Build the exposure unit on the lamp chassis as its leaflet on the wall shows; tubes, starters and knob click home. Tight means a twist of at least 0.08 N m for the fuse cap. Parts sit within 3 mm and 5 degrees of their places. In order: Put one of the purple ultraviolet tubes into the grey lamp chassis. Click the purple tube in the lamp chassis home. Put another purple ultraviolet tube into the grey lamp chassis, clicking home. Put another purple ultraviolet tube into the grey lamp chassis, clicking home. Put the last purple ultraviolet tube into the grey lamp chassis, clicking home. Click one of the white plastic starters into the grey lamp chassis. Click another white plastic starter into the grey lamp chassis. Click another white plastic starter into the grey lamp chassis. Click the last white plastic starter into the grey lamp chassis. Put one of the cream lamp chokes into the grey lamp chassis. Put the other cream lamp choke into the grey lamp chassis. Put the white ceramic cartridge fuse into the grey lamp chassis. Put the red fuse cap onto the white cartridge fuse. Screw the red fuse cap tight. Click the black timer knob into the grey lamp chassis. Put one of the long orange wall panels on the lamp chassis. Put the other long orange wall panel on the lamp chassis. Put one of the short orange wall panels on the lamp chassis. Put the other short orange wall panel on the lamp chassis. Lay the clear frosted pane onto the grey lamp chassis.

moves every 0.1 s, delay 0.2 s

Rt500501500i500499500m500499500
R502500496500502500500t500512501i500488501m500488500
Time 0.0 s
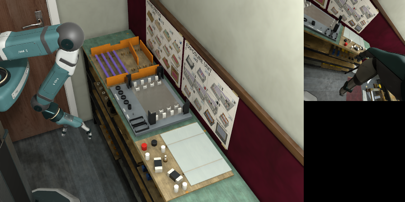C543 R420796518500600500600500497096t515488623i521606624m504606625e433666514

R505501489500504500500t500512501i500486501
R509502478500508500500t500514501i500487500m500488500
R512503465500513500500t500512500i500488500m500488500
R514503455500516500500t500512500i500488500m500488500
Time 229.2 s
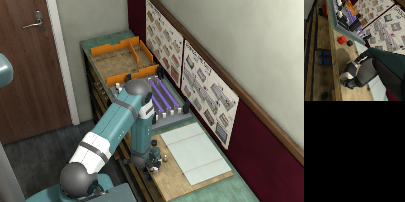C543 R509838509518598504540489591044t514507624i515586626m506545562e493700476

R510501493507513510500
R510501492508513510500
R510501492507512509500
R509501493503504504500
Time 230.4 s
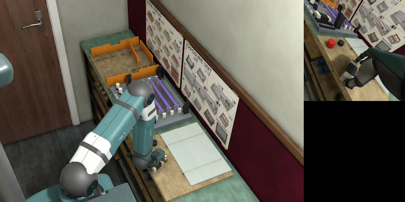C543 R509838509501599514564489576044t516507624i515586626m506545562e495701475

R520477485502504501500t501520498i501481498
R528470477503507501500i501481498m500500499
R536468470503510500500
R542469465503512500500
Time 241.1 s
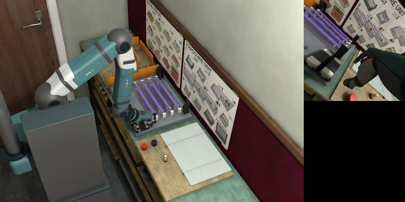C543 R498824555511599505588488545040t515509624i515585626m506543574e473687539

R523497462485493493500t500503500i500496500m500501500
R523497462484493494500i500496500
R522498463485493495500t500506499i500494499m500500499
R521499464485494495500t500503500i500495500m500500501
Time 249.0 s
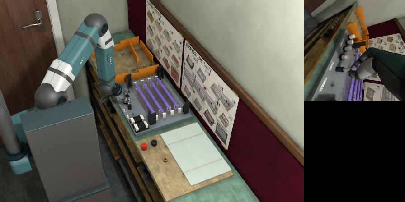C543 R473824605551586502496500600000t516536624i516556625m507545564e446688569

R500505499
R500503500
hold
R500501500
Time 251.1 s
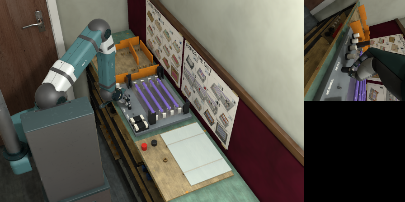C543 R473831605552585504496498600000t515536624i516557625m507544565e449697572

Rt501495500i500505500
Rt500494500i499507500m500498503
Ri499504500m500500504
Rt499498500m499499507
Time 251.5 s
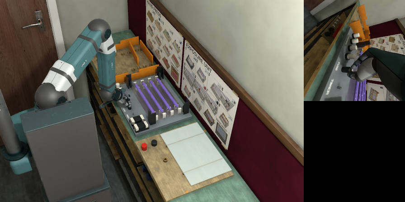C543 R473831605552585504496498600006t516532624i516561625m507545564e449697572

R500499500
R500494499m500500505
R501487495500501500500i500501500m500500502
R504481486500503500500m500500502
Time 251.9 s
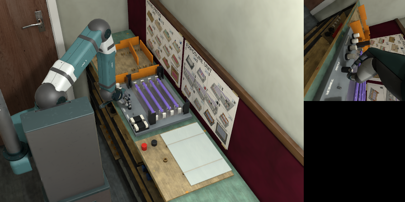C543 R473831605552585504496498600010t515529624i515564625m506543571e449697572

R508480476500505500500t500498500i500502500
R512485464500507499500i500502500
R515492454499509499500t500497500i500503500
R517497448499511499500
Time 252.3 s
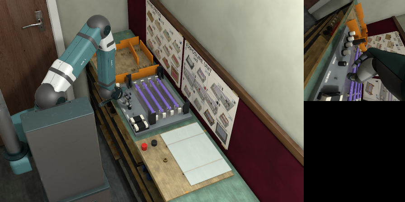C543 R475823598553585501501498600011t515528624i515565625m506543574e449690568

R518499447499512500500t500497500i499503500
R518500446499513500500
R519500446499514499500t500497500i500503500
R519501445499515499500
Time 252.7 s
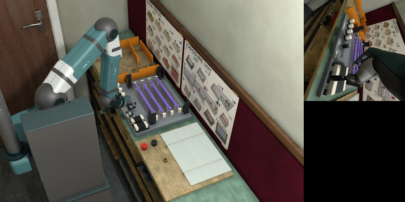C543 R481822577552585492517499599016t515525624i515568625m506543574e458688560

R518501446499515499500t500498500i500503500
R518501447499515499500
R517503450499515500500t501498500
R514509459499512500500
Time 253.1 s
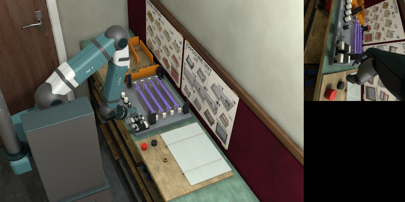C543 R488822554550584481537499593020t515523624i515572626m506543574e469689548

R510513470499508500500t500499500
R506513484499505499500
R503511493
hold
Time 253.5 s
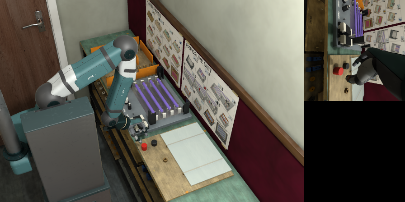C543 R493826539546584472551500586022t515521624i515572626m506543574e478694537

hold
R500500500
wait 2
R500503500
R500507500
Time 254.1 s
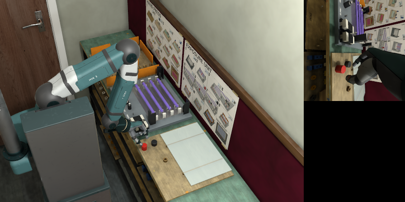C543 R493828538547584472552500586022t515521624i515572626m506543574e480697536

R500513500
R500516500
R500517500
R500515500
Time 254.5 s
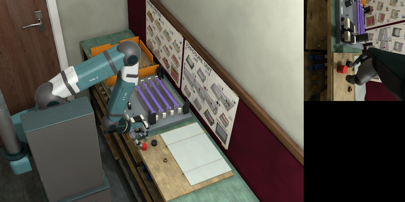C543 R494831538547584472552500586022t515521624i515572626m506543574e481700537

R500510500
R500506500
R500503500
hold
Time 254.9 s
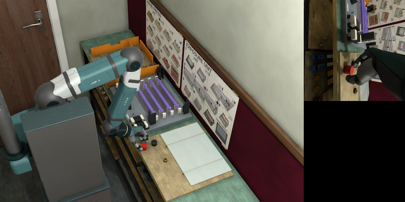C543 R494837538547584472552500586022t515521624i515572626m506543574e483707537

hold
Rt500504500i500494500
hold
Rt500504500i500494500
Rt500503501i500494500
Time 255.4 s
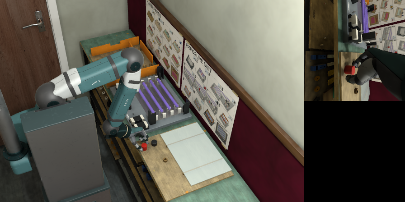C543 R494838538547584472552500586020t515522624i515571626m506543574e483708537

Rt500503501i500494500
Rt500499500i500498500
Rt501504498i501495498
Rt501509497i501492497m500500497
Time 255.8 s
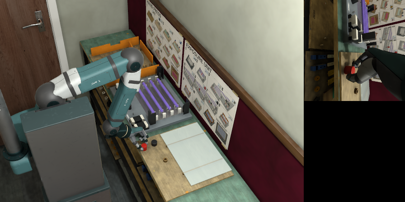C543 R494838538547584472552500586014t515525625i515565626m506543574e483708537

Rt501512497i501490497
Rm500500497
Rm500500497
Rm500500497
Rm500500497
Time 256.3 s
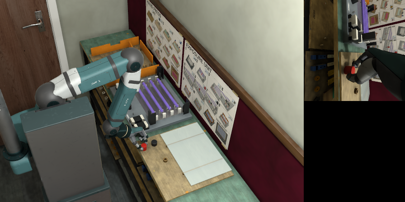C543 R494838538547584472552500586012t515526624i515563625m506544571e483708537

hold
Rm500500497
R500497500
R500490500t501511498i502489497m500500497
R499480501
R498469503500499500500m500501498
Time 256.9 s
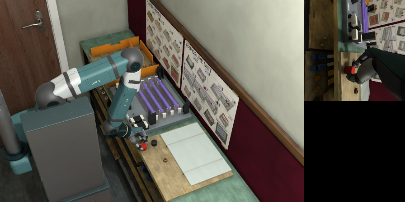C543 R494838538547584472552500586012t515526624i515563625m507544566e483708537

R496465510500497500500
R493468521500493500500
R490477533500490500500
R486488543500486500500
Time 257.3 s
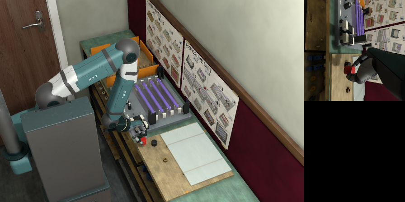C543 R493826540547584473550500587013t515526624i516563625m507545563e478695537

R483496550500485500500
R482499553500484500500
R482500554500485500500
R482500555500485501500
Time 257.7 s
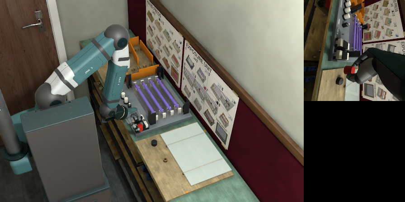C543 R488820557552584482533500594013t515526624i516563625m507545563e468687547

R482500555501486501500
R481500555501487500500
R481501553501487500500
R481502552500488500500
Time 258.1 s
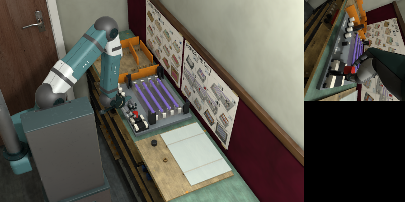C543 R481820579554584493512500599013t515526624i516563625m507545563e457685559

R484506544500491501500
R488511533500494501500
R492513520501496500500
R495512509
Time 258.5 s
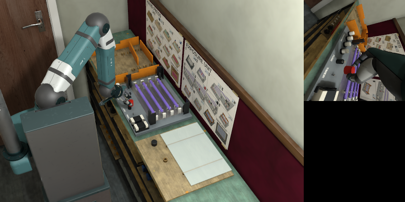C543 R475821600554584502496501600013t515526624i516563625m507545563e448687567

R497508503
hold
hold
hold
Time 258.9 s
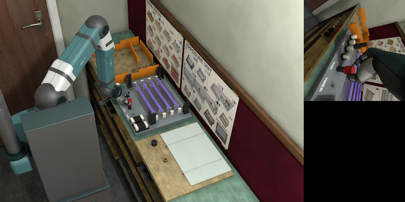C543 R473826606554584504492500600013t515526624i516563625m507545563e447692571

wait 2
R500501499
R501503499
R501505499499500500500
R500505500
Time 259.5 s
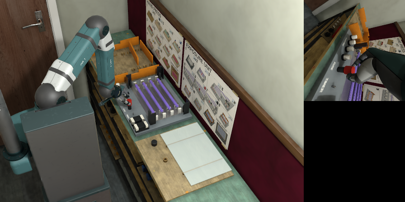C543 R472827606554584504492500600013t515526624i516563625m507545563e447692571

R500504500
R500503500
hold
hold
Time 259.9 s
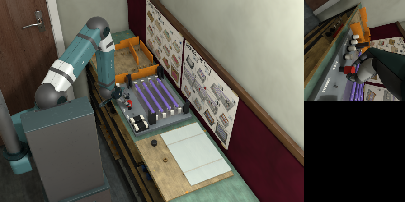C543 R473829605554584504492501600013t515526624i516563625m507545563e447694572

hold
hold
hold
R500501500
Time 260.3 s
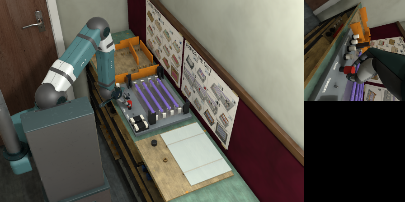C543 R473829605554584504492500600013t515526624i516563625m507545563e448694572

R500502500
R500503500
R500503500500501501500
R501501500500505505500
R502501500500509510500
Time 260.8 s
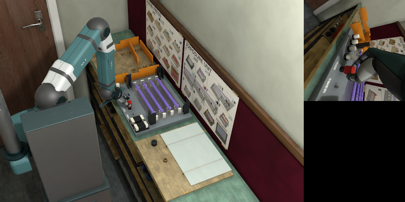C543 R473829606554584504492500600013t515526624i516563625m507545563e448695572

R502501501500512513500
R502500501500513513500
R503500501501514513500
R502501500501514513500t503511497
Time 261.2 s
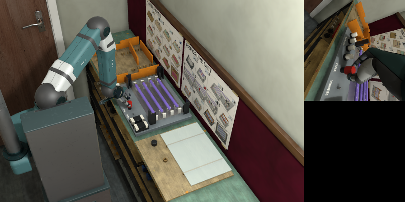C543 R473830606544590499503500600013t514527624i516563625m507545563e448693571

R502501500502513511500
R502501500502510508500
R501501500502509507500
R501501500501509506500
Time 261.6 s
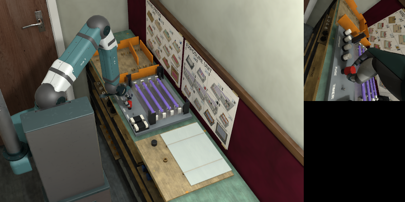C543 R473830606527596494523500597013t514527624i516563625m507545563e449691569

R501501500502509506500
R501501500502509506500
R501501500502509506500
R501501500502509506500
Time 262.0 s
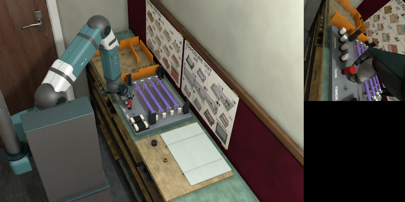C543 R473829606517598494535500594013t515526624i516563625m507545563e449690568

R501501500503509506500
R501501499503510506500
R501501499503510506500
R501501499503509506500
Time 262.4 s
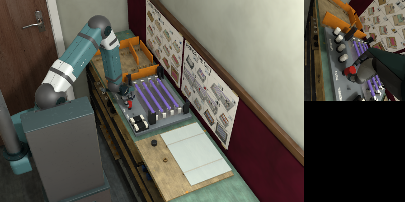C543 R474829606508600496547500588013t515526624i516563625m507545563e450690568

R500501499504509505500
R500501499504510505500
R501501499504510505500
R500501500504509505500t503509498i501493498
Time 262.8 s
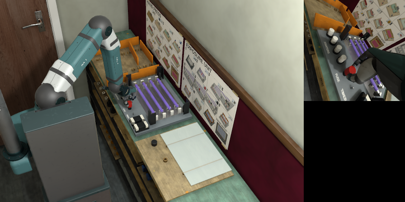C543 R474829605500600500558500581013t515526624i516563625m507545563e451690567

R500500500t501503499i500498499
R500499500t500499500i500501500
R499500499503498496500t500497500i500503500
R498501497506496492500t500495500i500505500
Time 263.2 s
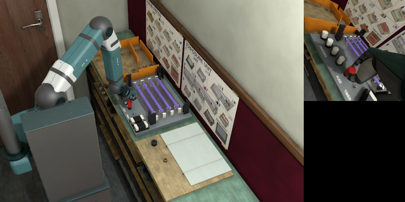C543 R474829605494600506567500574013t515526624i515564625m507545563e452690567

R497502497507495490500t500494500i500509500m500499505
R497503497507495490500t501497500m500498507
R497504497507495489500i500504500m500499507
R497503496506496490500m500500506
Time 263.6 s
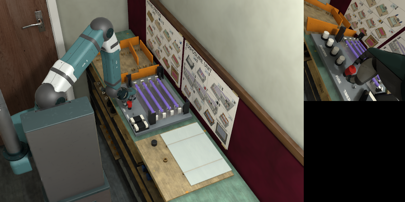C543 R473830605503599512563489576021t514521624i515570625m507544564e452693568

R497502496504497494500
R498501496
R501501492500501499500m500500501
R503501487500502500500i500499500
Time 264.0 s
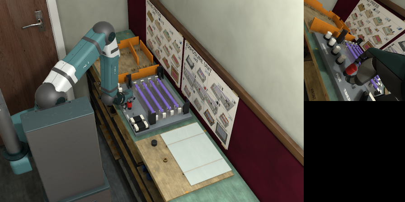C543 R473831603514597520557475579024t515520624i515574625m507543573e453699570

R500501484500503500500
R497500485
R491500487i500495500
R487500490500499500500
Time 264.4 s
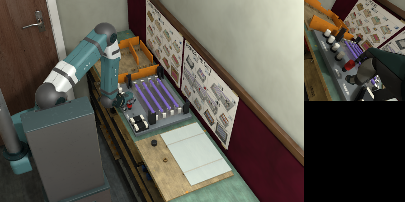C543 R473831599516597521558474577025t515520624i515576626m507543574e455699569

R484501497500497500500i501494499
R485501505500496500500
R489501511500496500500
R494501515500496500500i501502501
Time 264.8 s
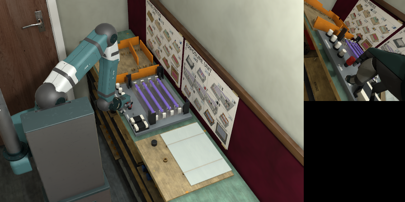C543 R469831595515597521558474577022t515520624i514571625m507543574e455700570

R500501517i501505501
R505501517i500508502
R505501512i499512502
Ri498515502
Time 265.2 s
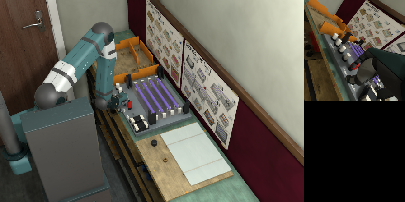C543 R466831599515597522554474580019t515520624i517564624m507543574e452700572

R504500502i498514501
R503500500i498509500
Ri497505500
R504500500
